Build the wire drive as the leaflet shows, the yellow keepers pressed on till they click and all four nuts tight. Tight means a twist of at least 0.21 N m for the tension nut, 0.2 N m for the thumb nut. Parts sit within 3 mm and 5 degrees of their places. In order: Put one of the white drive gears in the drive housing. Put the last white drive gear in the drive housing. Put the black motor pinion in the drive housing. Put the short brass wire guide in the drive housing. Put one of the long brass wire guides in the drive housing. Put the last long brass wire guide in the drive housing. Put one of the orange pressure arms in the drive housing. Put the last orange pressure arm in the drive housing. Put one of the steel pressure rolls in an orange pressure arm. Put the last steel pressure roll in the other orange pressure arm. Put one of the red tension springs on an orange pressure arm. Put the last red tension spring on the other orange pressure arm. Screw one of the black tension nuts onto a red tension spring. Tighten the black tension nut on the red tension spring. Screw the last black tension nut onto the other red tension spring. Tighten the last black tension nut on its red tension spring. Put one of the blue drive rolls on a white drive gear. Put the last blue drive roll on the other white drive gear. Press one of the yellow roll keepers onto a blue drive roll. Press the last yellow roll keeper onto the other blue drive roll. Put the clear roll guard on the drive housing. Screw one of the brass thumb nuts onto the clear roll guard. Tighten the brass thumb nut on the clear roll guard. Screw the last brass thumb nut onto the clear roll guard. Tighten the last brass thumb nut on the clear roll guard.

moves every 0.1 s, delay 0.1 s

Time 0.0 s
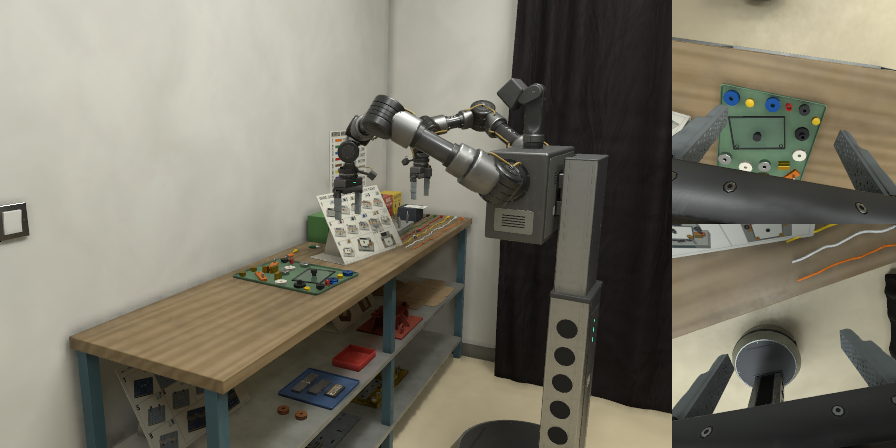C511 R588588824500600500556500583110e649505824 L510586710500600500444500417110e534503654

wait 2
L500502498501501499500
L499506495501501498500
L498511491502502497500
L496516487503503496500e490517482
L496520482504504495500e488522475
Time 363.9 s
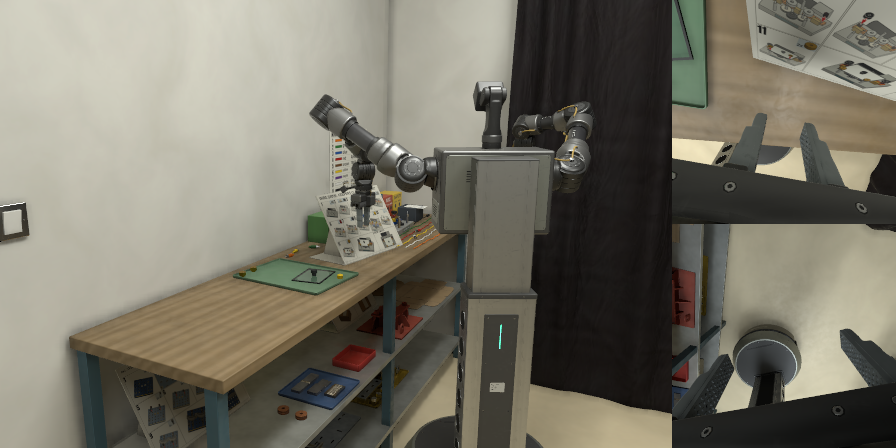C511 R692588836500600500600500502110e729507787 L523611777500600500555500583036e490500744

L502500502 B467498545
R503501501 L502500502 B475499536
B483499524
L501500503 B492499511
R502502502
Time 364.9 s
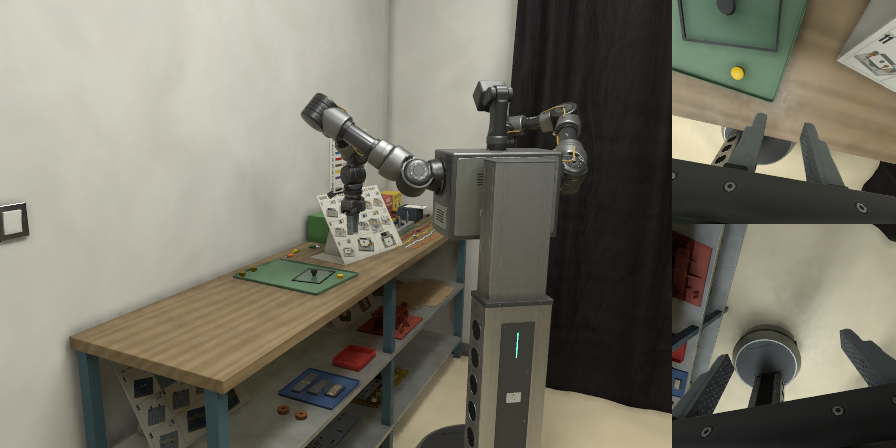C511 R678588830500600500599500513110e719507786 L515611754500600500546500589036e487500717

L494516490500496500500
L488528483500494500500
L484537476500492500500
L481543472500490500500
L482542472500490500500
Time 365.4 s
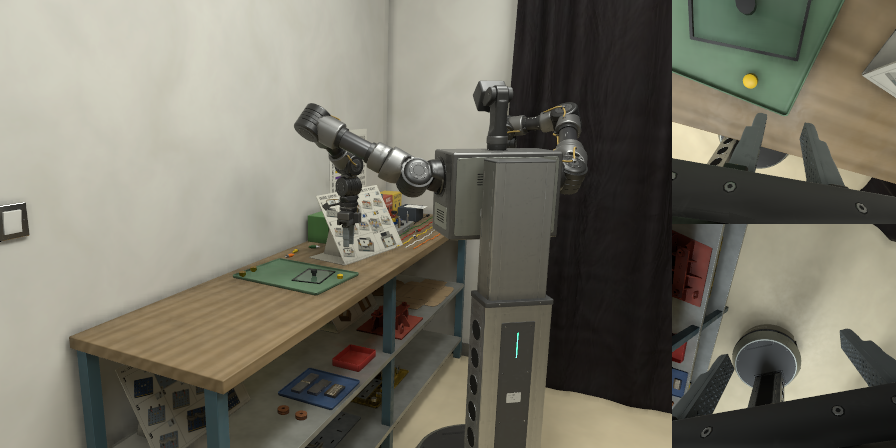C511 R678588831500600500599500513110e719507786 L510625745500600500535500594036e478512713

L484536476500492500500
L488528481500494500500
L492519487500495501500
L496512492
L498506496
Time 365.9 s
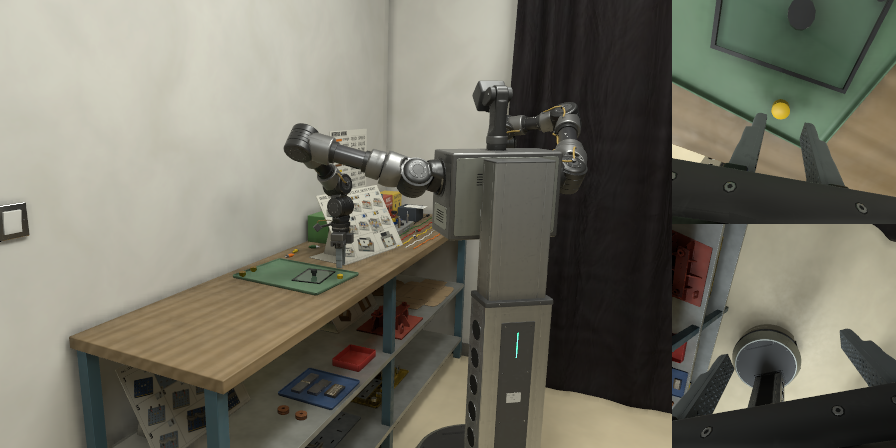C511 R678588830500600500599500513110e719507786 L504638736500600500526500597036e472525706

hold
hold
hold
L500511500501499500500
L500521500
L500524499
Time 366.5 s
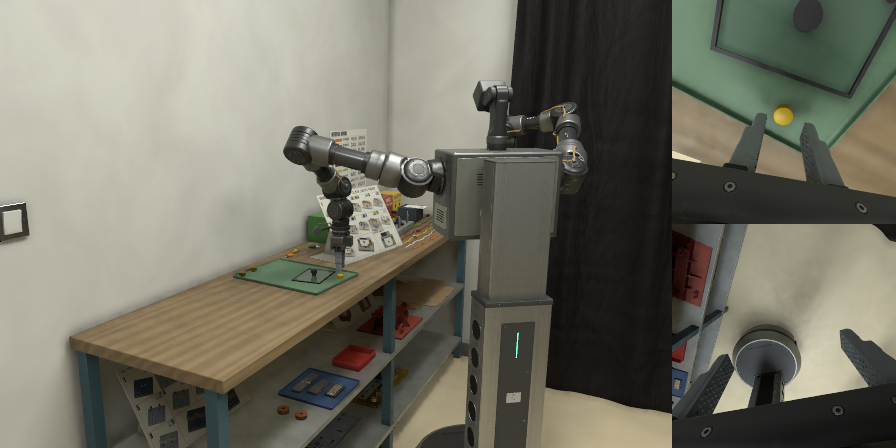C511 R678588830500600500599500513110e719507786 L504643736500600500525500597036e471529707

L499518501
L500510500
hold
hold
hold
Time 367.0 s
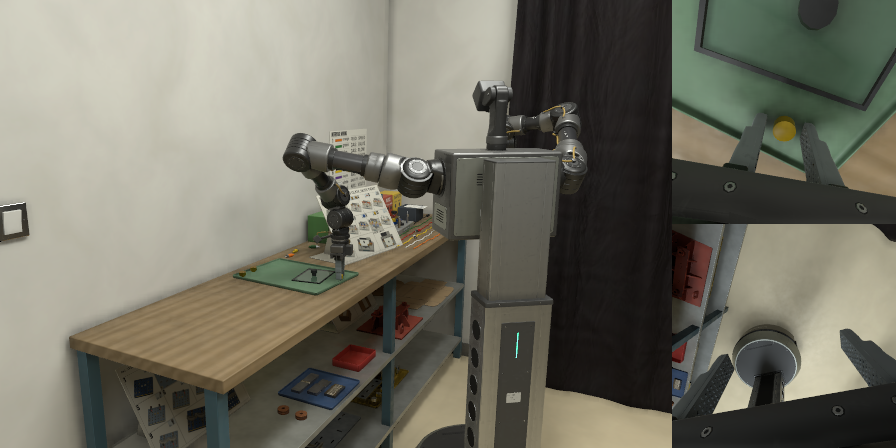C511 R678588830500600500599500513110e719507786 L504648736500600501525500597036e471532709

hold
L500500501500500500464
hold
hold
hold
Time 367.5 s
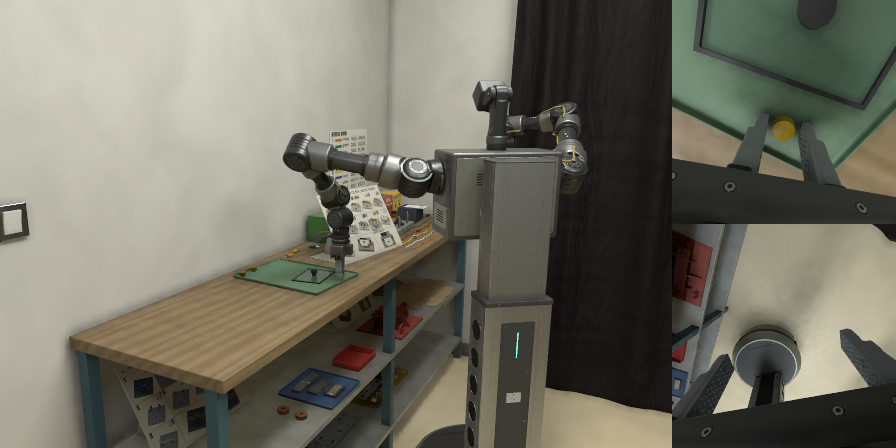C511 R678588830500600500599500513110e719507786 L504648736500600501525499597021e471532710

hold
hold
L500494500
L500483500
L499467500
L496452500500498500500
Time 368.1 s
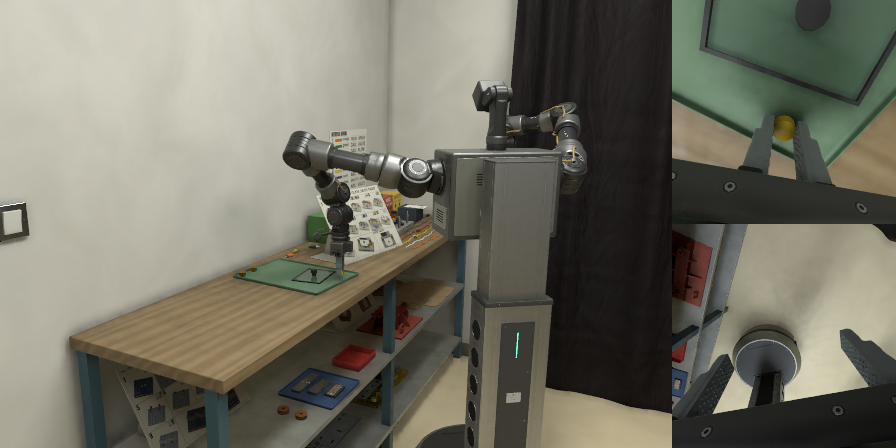C511 R678588831500600500599500513110e719507786 L503641736500600501525499597021e471528706

L492442500499496500500
L488437500499493500500e515450469
L486437500499492500500e520448469
L486437500499492500500e523450468
L485437500499492500500e525455469
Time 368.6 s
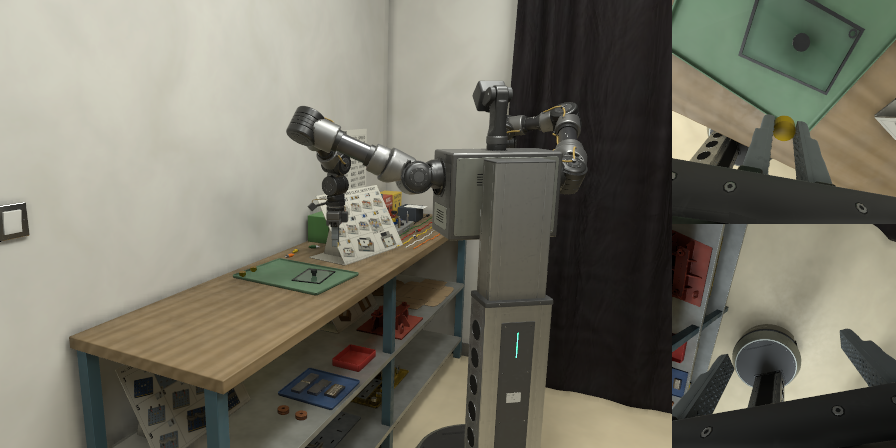C511 R678588830500600500599500513110e719507786 L498612737500600501514499599021e479506690

L485438500500492500500e527459472
L486443501500492500500
L489451501499494500500
L491463501499495500500
L494475501
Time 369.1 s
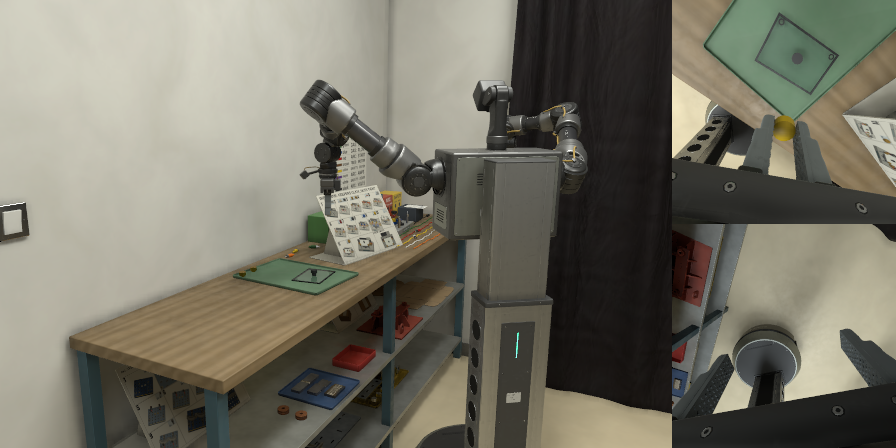C511 R678588830500600500599500513110e719507786 L492586737500600500503500600021e490490679

L496487500500498500500
L498494500
hold
hold
hold
B502500497
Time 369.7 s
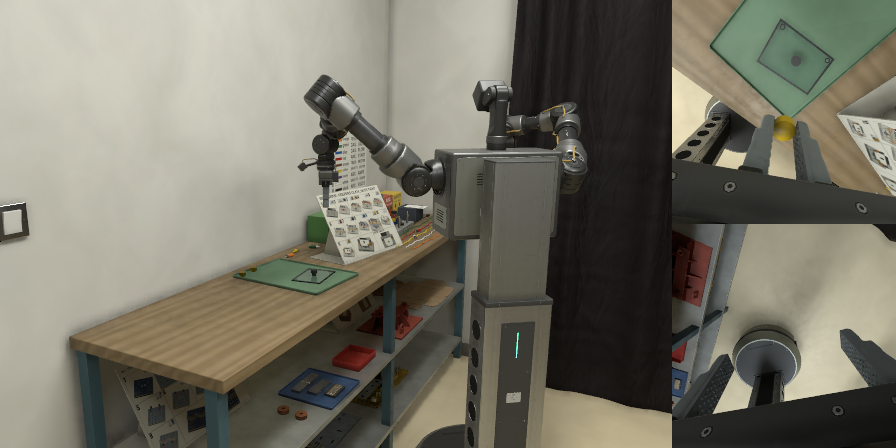C511 R678588830500600500599500513110e719507786 L491582737500600500501500600021e492488678

B507500490
B514500479
R501501502 L501500503 B522499468
R502503503 B530499457
R503502503 L502500504 B537498448
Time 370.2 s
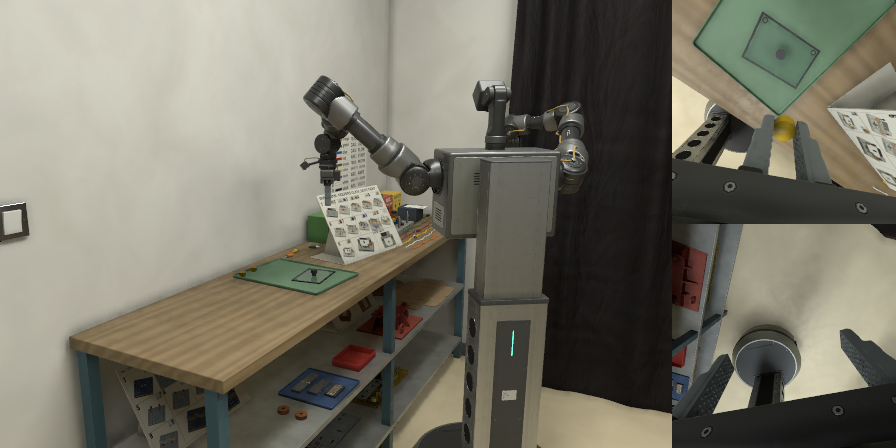C511 R688588832500600500600500506110e728507786 L495582753500600501508499600021e491488699

R502502502 L502500503 B543498440
B548497431
B551497426
R502501501 L502500502500501500500 B554496422
R502500499 B557496418
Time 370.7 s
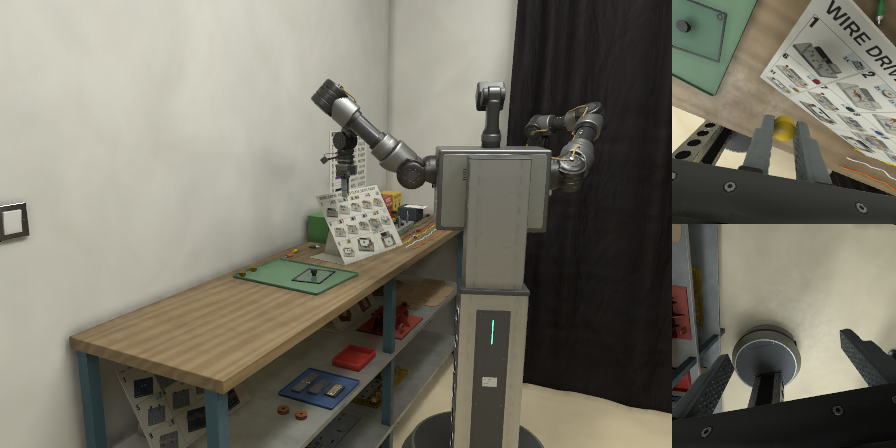C511 R722588839500600500598500482110e751507783 L515582807500600500531500595021e500488757

B557496416
B557496417
B555496419
B553496424
B549496429
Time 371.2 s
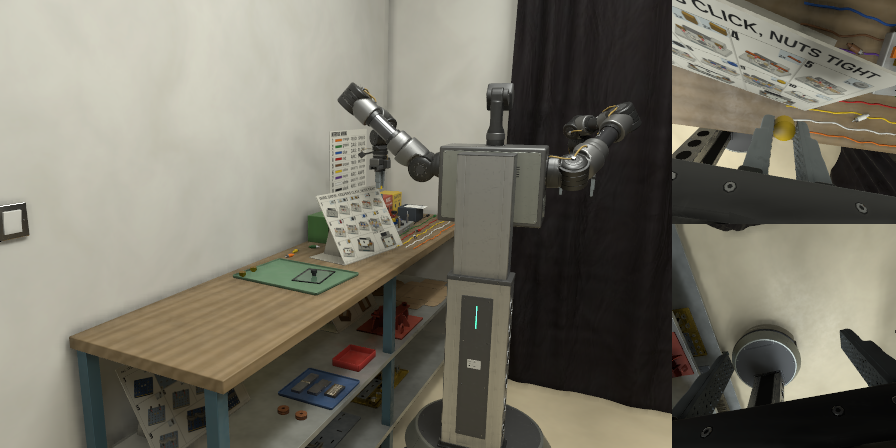C511 R765589834500600500589500454110e775507772 L558582864500600500559500581021e528488821

B544497437
L499499499 B537498447
R499499499 L498499498 B531498457
L496499497 B525498464
R498498499 B517499476
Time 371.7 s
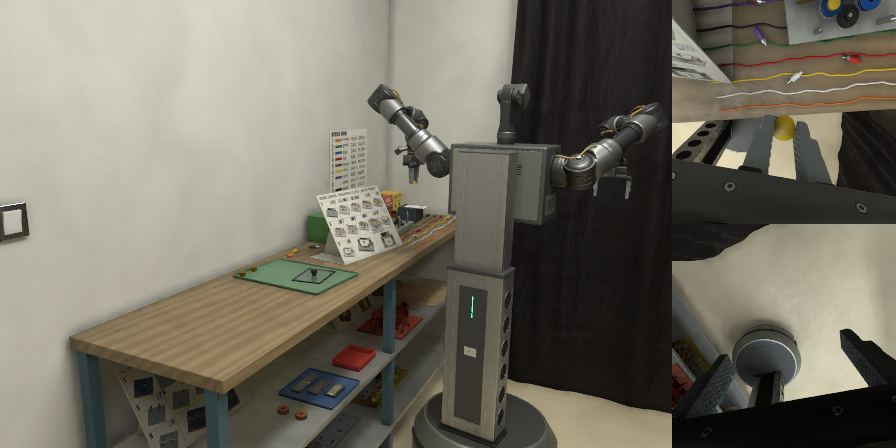C511 R793589823500600500578500437110e789507761 L597582895500600500574500567021e556488856

R498499500 B508499489
L497499498
L496499498500499499500
hold
hold
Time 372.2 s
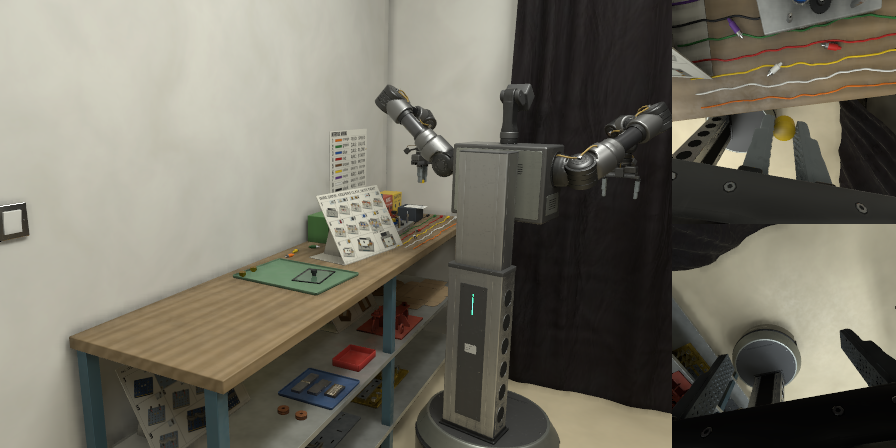C511 R796588821500600500576500435110e790507761 L601582898501600500575499566021e558488858

R502502501 L502501501500500501500
hold
hold
hold
L499499499
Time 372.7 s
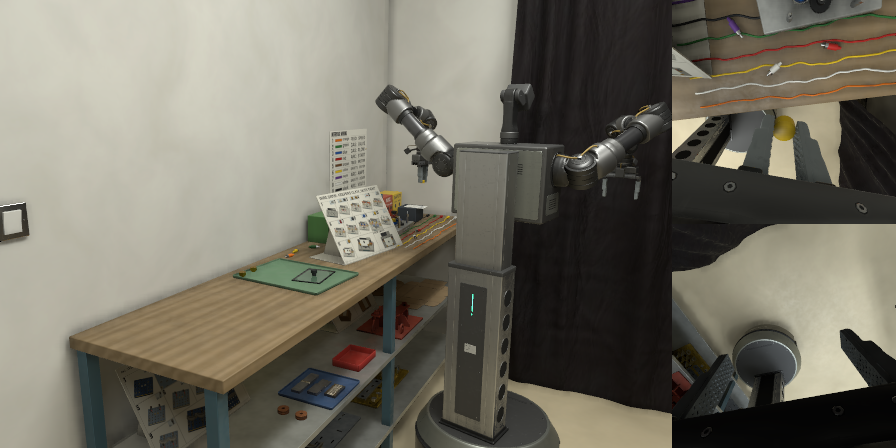C511 R796589821500600500576500435110e790507760 L602582898500600500575500566021e559488859

hold
L501500500 B500500500
L498504505500498500500
L494511512500495500500
L488521524500491500500
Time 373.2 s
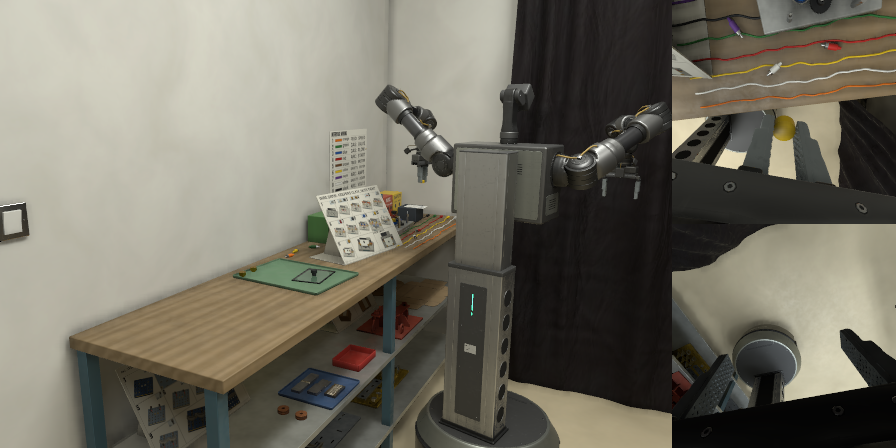C511 R796589821500600500576500435110e790507760 L602583899500600500574500567021e558489860

L484530536500487500500
L481536544500484500500
L479539546500483500500
L478539546501482500500
L478539546501482501500
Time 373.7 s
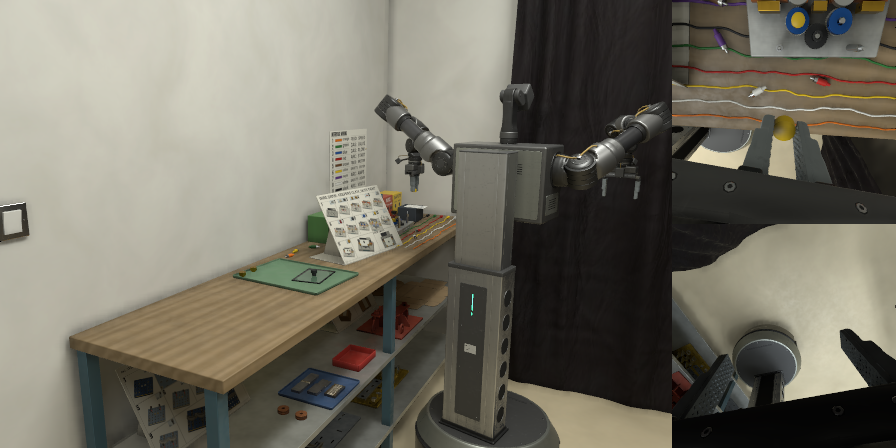C511 R796588821500600500576500435110e790507760 L593599918501600499556501583021e559503875

L479538545501482501500
L480538545501483500500
L482535542501484500500
L484530537501486500500
L488522527501490500500
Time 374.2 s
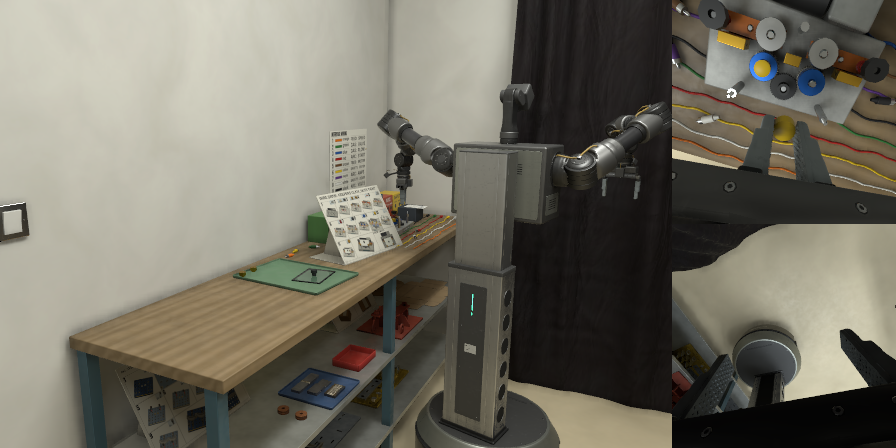C511 R796588821500600500576500435110e790507760 L583617940500600499530501595021e566518889

L492513517501493500500
L496507509
hold
hold
hold
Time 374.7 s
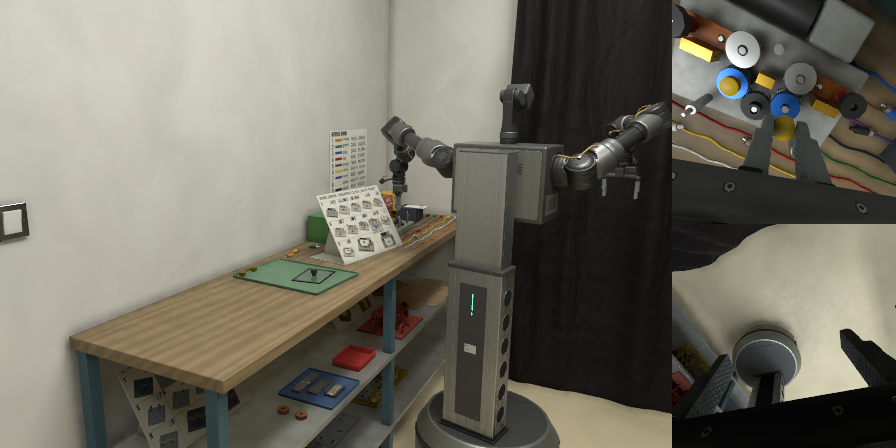C511 R796588821500600500576500435110e790507760 L580623946500600500522500598021e568522892

hold
L500511500
L500521501
L500525501
L500520501501500500500
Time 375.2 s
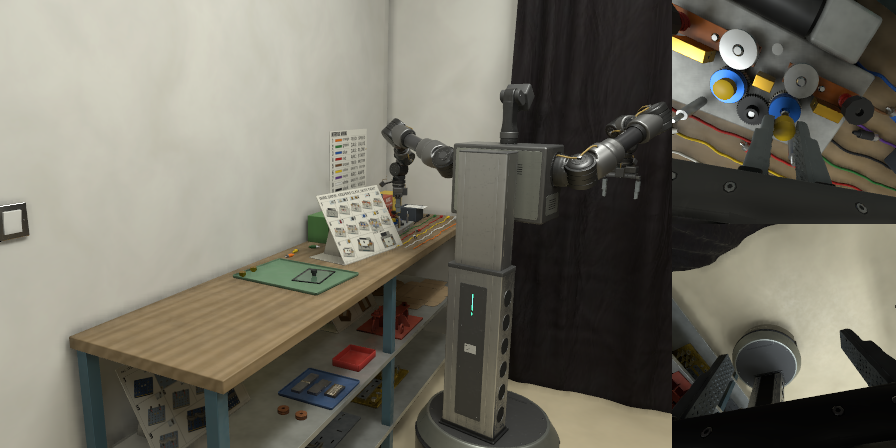C511 R796588821500600500576500435110e790507760 L580629946500600499522501598021e569525894

L501515500
L500510499
L500505499
hold
L500501500
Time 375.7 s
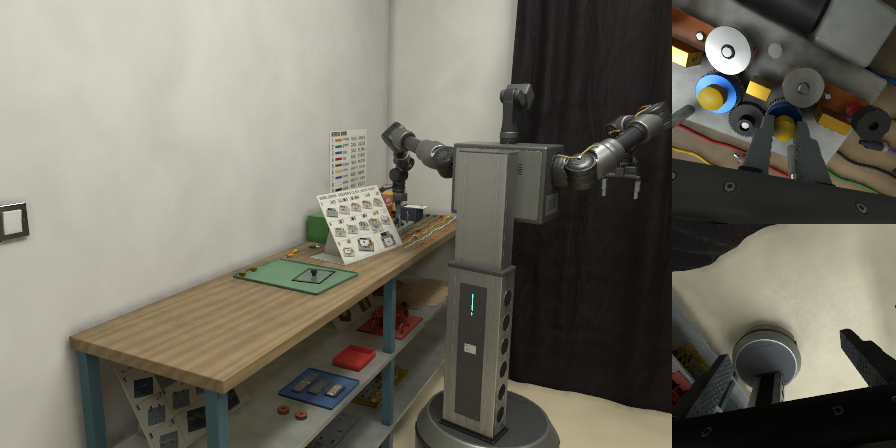C511 R796588821500600500576500435110e790507760 L580634946500600501522499598021e569528894

hold
hold
L500502500
L501505500
L501507500
L500508500
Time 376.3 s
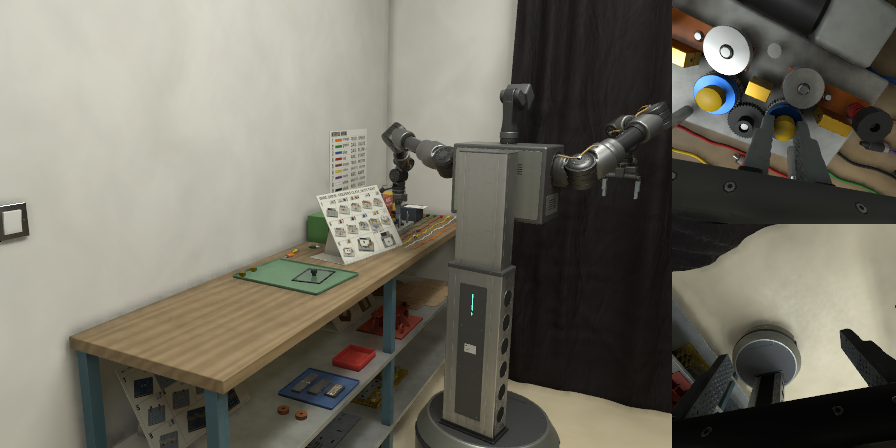C511 R796588821500600500576500435110e790507760 L580634946500600501522499598021e569529895

L501508500
hold
L500504500
L500501500
L500498500
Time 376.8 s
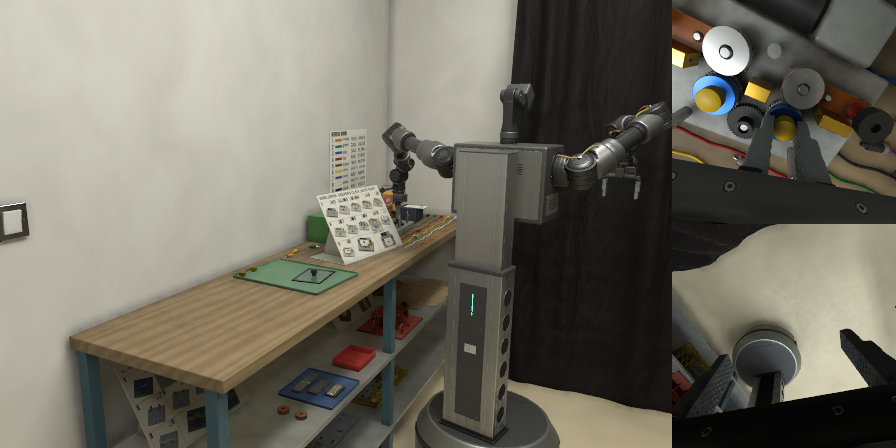C511 R796589821500600500576500435110e790507760 L580635946500600501522499598021e569529895

L501496500
L501495500
hold
hold
L501497500
L501499500500500500511
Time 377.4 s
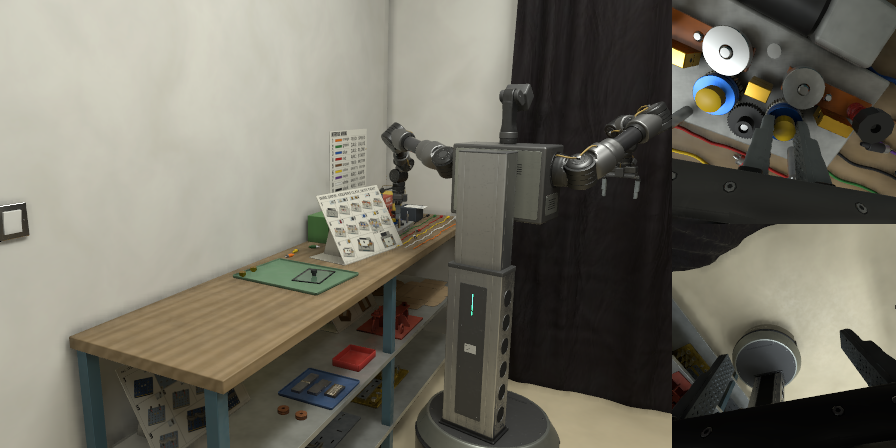C511 R796588821500600500576500435110e790507760 L580635946500600500522500598021e569528895

hold
hold
hold
L499499499
L499488499
